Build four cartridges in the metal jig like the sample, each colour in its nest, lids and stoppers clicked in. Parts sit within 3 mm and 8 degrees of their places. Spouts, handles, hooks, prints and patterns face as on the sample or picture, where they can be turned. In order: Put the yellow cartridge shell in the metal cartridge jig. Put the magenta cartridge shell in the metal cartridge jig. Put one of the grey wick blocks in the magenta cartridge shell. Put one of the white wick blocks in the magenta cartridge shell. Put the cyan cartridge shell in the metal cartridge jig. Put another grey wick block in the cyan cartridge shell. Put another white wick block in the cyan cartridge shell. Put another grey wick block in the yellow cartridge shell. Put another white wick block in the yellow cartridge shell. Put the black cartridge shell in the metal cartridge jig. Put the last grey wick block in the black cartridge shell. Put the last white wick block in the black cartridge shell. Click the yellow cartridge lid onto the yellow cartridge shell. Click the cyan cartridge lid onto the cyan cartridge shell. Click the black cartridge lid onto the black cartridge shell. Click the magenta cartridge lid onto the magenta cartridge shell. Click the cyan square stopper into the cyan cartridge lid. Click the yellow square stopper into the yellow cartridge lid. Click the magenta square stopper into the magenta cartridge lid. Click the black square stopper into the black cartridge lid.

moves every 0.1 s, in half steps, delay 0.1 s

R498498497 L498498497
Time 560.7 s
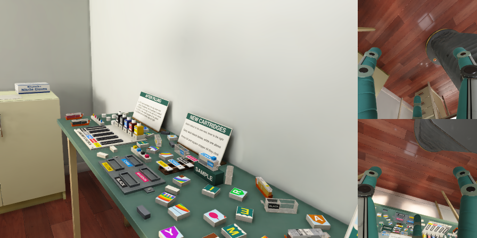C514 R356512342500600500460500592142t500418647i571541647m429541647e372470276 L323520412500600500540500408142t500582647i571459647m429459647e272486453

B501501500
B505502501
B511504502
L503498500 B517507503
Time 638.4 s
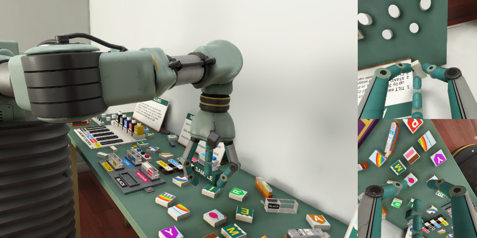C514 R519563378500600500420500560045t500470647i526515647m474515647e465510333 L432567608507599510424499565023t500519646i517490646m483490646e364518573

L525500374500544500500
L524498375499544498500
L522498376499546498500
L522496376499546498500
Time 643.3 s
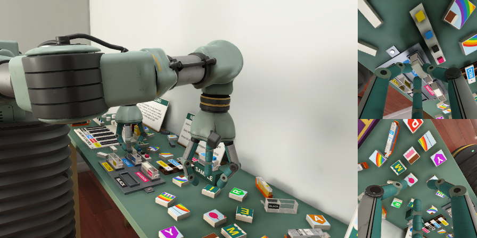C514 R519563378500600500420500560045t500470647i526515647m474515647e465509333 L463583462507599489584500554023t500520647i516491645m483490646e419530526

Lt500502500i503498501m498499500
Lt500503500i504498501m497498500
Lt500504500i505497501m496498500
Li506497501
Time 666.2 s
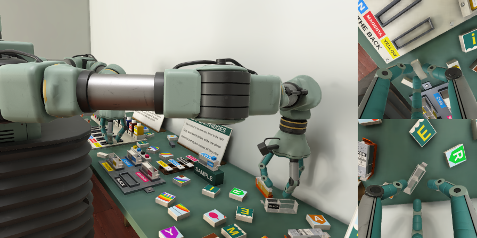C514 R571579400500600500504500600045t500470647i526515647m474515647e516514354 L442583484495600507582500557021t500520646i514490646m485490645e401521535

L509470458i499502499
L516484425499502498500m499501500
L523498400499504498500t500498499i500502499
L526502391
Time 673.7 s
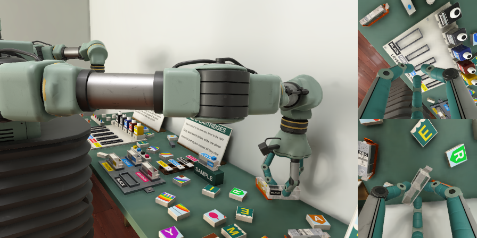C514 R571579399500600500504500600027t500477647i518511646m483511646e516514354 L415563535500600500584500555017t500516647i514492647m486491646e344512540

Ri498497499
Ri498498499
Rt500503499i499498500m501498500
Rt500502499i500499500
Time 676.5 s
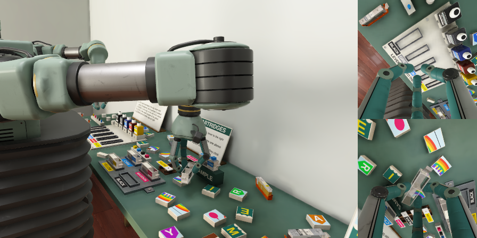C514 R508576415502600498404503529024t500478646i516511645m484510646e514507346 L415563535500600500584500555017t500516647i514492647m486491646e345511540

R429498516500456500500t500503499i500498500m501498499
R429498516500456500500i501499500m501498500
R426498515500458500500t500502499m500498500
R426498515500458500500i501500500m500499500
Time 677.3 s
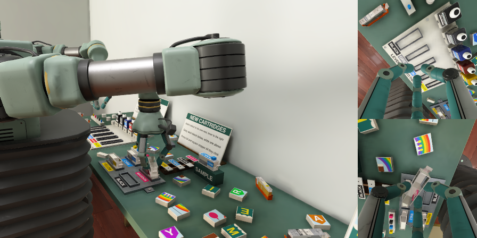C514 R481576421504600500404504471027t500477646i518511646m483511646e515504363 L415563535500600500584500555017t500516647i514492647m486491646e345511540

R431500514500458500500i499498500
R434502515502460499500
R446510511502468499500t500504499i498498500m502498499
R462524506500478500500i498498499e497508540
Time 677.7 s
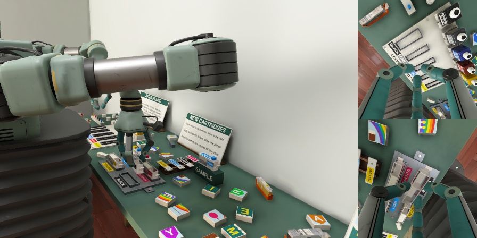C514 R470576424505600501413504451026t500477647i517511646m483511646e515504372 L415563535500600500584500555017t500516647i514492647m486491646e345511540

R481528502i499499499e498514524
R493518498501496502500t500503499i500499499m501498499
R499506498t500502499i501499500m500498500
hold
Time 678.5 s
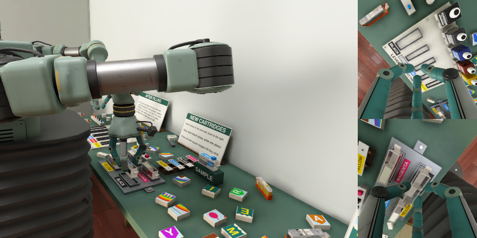C514 R467580425504600501417504445027t500477646i518511646m483511646e514506378 L415563535500600500584500555017t500516647i514492647m486491646e345512540

R499522496t500503499i499498499m502497499
R499522496i498498499
R500518497t500505499m503497499
R500514497i498497499
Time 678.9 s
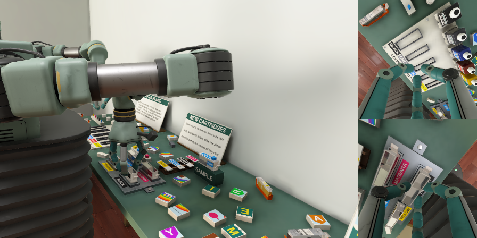C514 R467584425504600500417503445026t500477647i517511645m483511646e514508378 L415563535500600500584500555017t500516647i514492647m486491646e345512540

R499510498
Rt500503499i499498500m501498499
Rt500502499i500499500
Ri501499500m500498500
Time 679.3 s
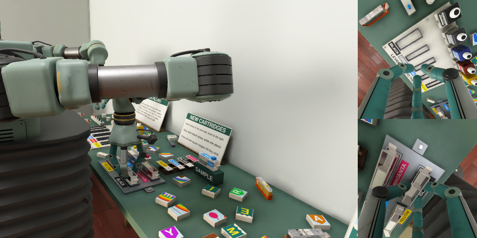C514 R467586425504600500417503445025t500478647i517511646m484511646e514510378 L415563535500600500584500555017t500516647i514492647m486491646e345512540

Rt500502499m500499500
Rt500502499
Ri501499500m500499500
R500498497m499499500
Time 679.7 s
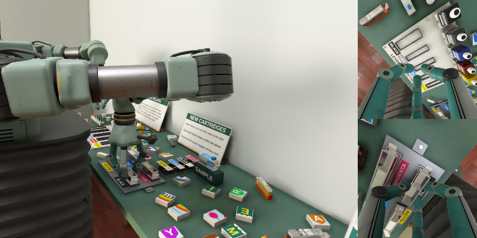C514 R467586425504600500417503445026t500477647i518511646m483511646e514510378 L415563535500600500584500555017t500516647i514492647m486491646e345512540

Ri501500500
R502498496t500501500
hold
R500498497498500501500t500502499i500499500m500498499
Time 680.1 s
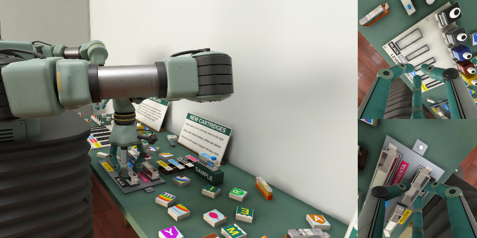C514 R467586425504600500417503445027t500477647i518512646m483511646e514510378 L415563535500600500584500555017t500516647i514492647m486491646e345512540

Rm500498500
Ri501499500m500499500
Ri500499500
Rt500501500
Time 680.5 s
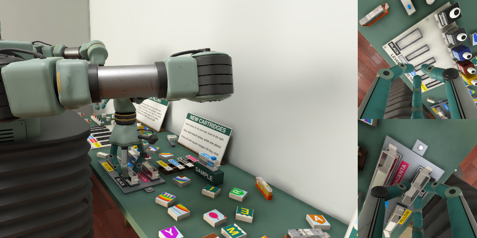C514 R467586425503600499417502445027t500477647i518512646m483511646e514510378 L415563535500600500584500555017t500516647i514492647m486491646e345512540

Rt500499500i501500500m499500500
Rt500497500i502501500m498501500
Rt500496500i504502500m496502500
Rt500496500i505503500m495503500
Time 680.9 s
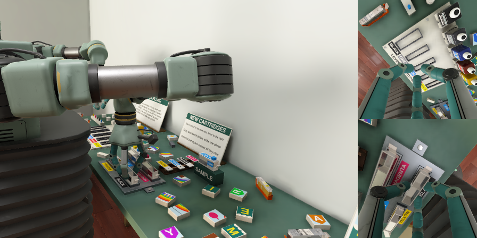C514 R467586425503600499417502445029t500475647i519512646m482512646e514510378 L415563535500600500584500555017t500516647i514492647m486491646e345512540

Rt500496500i505502500m494503500
Ri504502501m495502500
Ri503501501
hold
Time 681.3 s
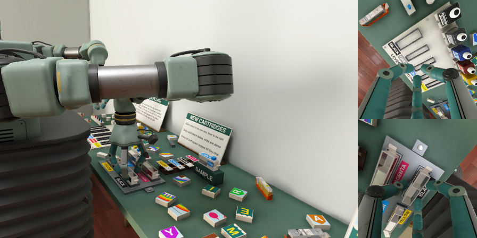C514 R467586425503600499417502445041t500471647i524515646m476515646e514510378 L415563535500600500584500555017t500516647i514492647m486491646e345512540

R499494498
R499478498i501500500m499500500
R502460503t500505500i497498500m503498500
R513458530503504500500i496497500
R525468564504508502500
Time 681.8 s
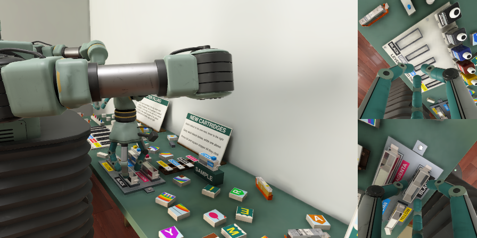C514 R467583425503600499417502445041t500471647i525515647m475515646e514508378 L415563535500600500584500555017t500516647i514492647m486491646e345512540

R535482591505510504500t500503499i497498499m502498499
R541492604505512504500t500506498i493496497m507496498
R541496609505512504500t500500501i500500501m501499500
R541498609506512501500t500498501i501501501
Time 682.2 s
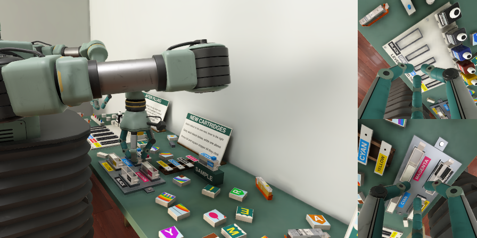C514 R473579439501600502414502449030t500477646i520511646m479512645e513506383 L415563535500600500584500555017t500516647i514492647m486491646e345512540

R541496609506512501500t500497501
R543498608506512501500
R543496608507514502500
R543498608507514502500
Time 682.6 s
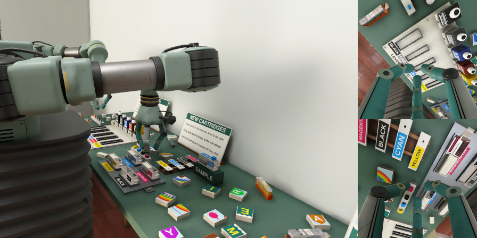C514 R480579460500600504410502456032t500476647i521512647m479512646e510508394 L415563535500600500584500555017t500516647i514492647m486491646e345512540

R541496609508514501500
R541496609507512500500
R541496609507512500500
R543498608506512501500
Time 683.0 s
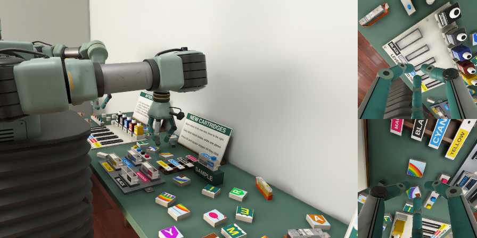C514 R488579480499600508407502464032t500476647i521512647m479512646e504510407 L415563535500600500584500555017t500516647i514492647m486491646e345512540

R541500602506512501500
R535504591507512500500
R525516564
R514526535
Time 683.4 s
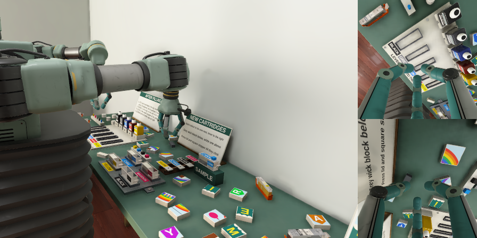C514 R495579499499599510404502471032t500476647i521512647m479512646e493513422 L415564535500600500584500555017t500516647i514492647m486491646e345512540

R507522512502502499500
hold
hold
hold
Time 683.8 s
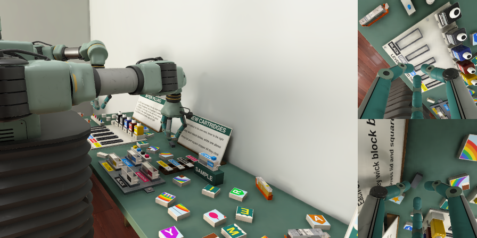C514 R497584505499599512404502473032t500476647i521512647m479512646e488517428 L415563535500600500584500555017t500516647i514492647m486491646e345512540

hold
hold
R498496494
hold
hold
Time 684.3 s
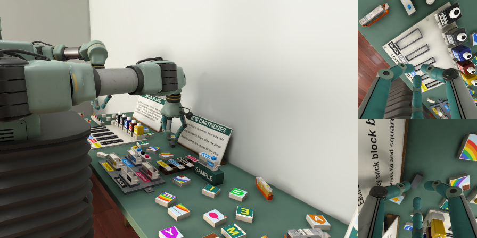C514 R497583504499599512404503473032t500476647i521512647m479512646e488517427 L415563535500600500584500555017t500516647i514492647m486491646e345512540

R499496496
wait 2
R499512498499496496500
R498528501499494488500
R496542501499494488500
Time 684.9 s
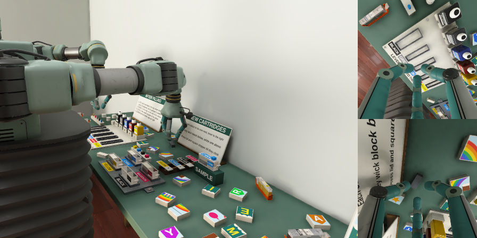C514 R497585504501599512404504472032t500476647i521512647m479512646e488517427 L415563535500600500584500555017t500516647i514492647m486491646e345512540

R497540500498496491500
R499528496
R499514496
hold
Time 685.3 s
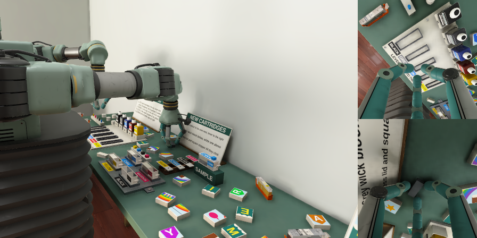C514 R497591505505599511405508470032t500476647i521512647m479512646e486521429 L415564535500600500584500555017t500516647i514492647m486491646e345512540

Ri501500500
Rt500504500i497498501m502499501
Rm503498501
Rt500504500
Rt500504498i496497498m505497498
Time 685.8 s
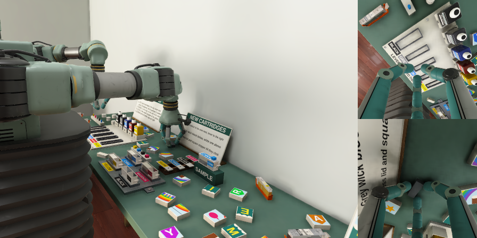C514 R497591505505599510405508470027t500478647i518511647m480511647e486521429 L415563535500600500584500555017t500516647i514492647m486491646e345512540

R499496498t500501500i500499500m501499500
R499484498
R498466497
R499452496m501500500
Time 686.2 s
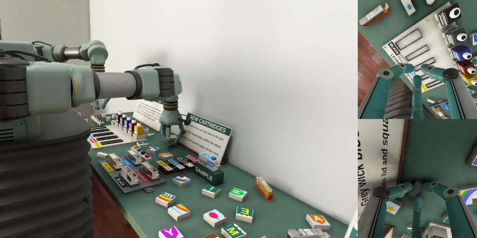C514 R497591505505599510405508470024t500480647i517510647m482510647e486521429 L415564535500600500584500555017t500516647i514492647m486491646e345512540

R499450496
R499464496
hold
hold
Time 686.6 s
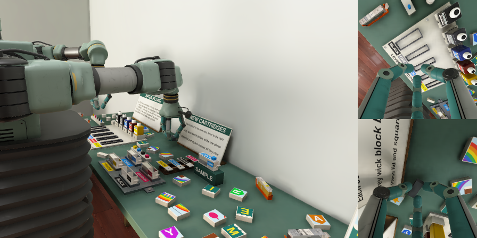C514 R497584505505599511405508470024t500480647i517510647m482511647e487516428 L415563535500600500584500555017t500516647i514492647m486491646e345512540

hold
R496480491
R493466480t500502499
R482466453500496500500
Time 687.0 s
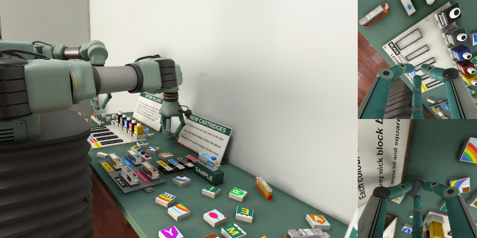C514 R497582505505599511405508470024t500480647i517510647m482511647e487515428 L415564535500600500584500555017t500516647i514492647m486491646e345512540

R470482423500492500500
R459496398500490500500
R453498388501490502500
R449500381500490503500m500498500
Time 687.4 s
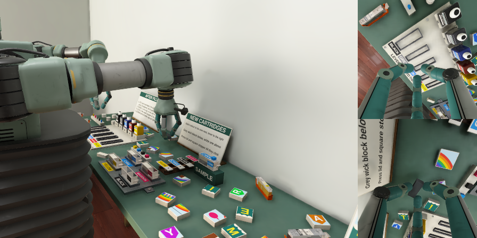C514 R492579491505599511407509466024t500480646i517510647m483511647e497510417 L415563535500600500584500555017t500516647i514492647m486491646e345512540

R449498381498488501500m500498499
R449498381498488501500
R449500381498488501500
R449500381498490501500
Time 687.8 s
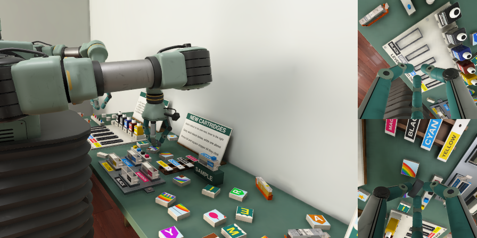C514 R483579470504599512409509459024t500480647i517510647m482510647e507508401 L415563535500600500584500555017t500516647i514492647m486491646e345512540

R450500380498490501500m501499500
R451500382498488501500
R451500382497488502500
R452500386497488502500i499499499
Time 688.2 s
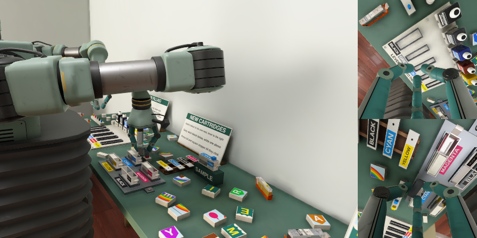C514 R474579449503599512412508453024t500480647i517510647m482510647e512507387 L415563535500600500584500555017t500516647i514492647m486491646e345512540

R454498392498490501500m501498499
R461498412498492501500
R470498433498494501500t500501500
R483498460
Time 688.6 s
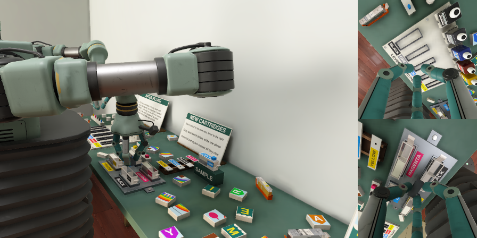C514 R466579430502599511415507448023t500480647i517510646m483510646e515508376 L415563535500600500584500555017t500516647i514492647m486491646e345512540

Rm501499500
hold
hold
hold
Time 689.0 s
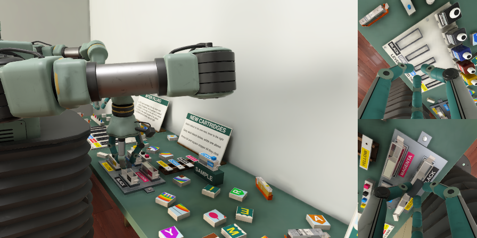C514 R465579428501599510415507447024t500480647i517510646m483510647e515508375 L415564535500600500584500555017t500516647i514492647m486491646e345512540

Rt500502499i500500501m502499499
hold
R499500498
hold
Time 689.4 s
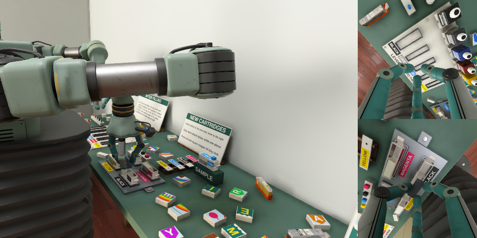C514 R465579428501599510415507447024t500480647i517510647m483510646e515508375 L415563535500600500584500555017t500516647i514492647m486491646e345512540

hold
hold
R500504497502500496500i500499499
R502508496504498495500m501499500
R499514496
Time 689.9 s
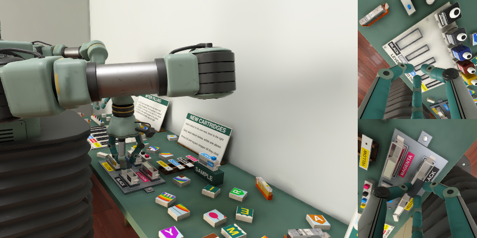C514 R465580428502599511415508447023t500480647i517510647m483510646e515508376 L415563535500600500584500555017t500516647i514492647m486491646e345512540

R499514496503500498500
R500512497
Rt500497499i503501499m497501499
R499500498500500500500t500494499i506503500m494503499
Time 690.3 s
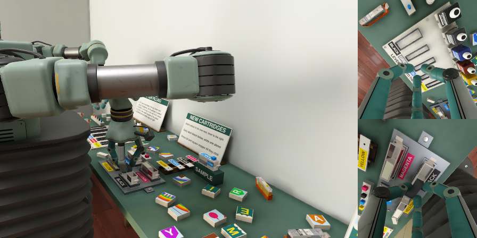C514 R465583428504599512416510447023t500480647i517510646m483510647e515510376 L415563535500600500584500555017t500516647i514492647m486491646e345512540

R499500498t500493499i508504500m493503499
Rt500496500i508504501m496502500
Rt500499501i505503502
Ri500500501
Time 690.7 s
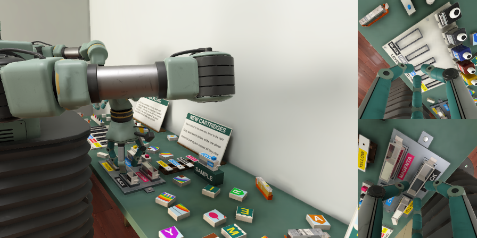C514 R465583428504599512416510447037t500474646i523513646m477513646e515510376 L415564535500600500584500555017t500516647i514492647m486491646e345512540

R498494497m500500501
R496490495i498499500
R498486497
R499482498i499500500
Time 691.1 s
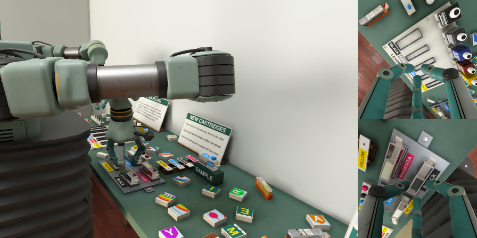C514 R465582428504599512416510447037t500474647i523513647m477513647e515510376 L415563535500600500584500555017t500516647i514492647m486491646e345512540

R499478498
R500482497
hold
hold
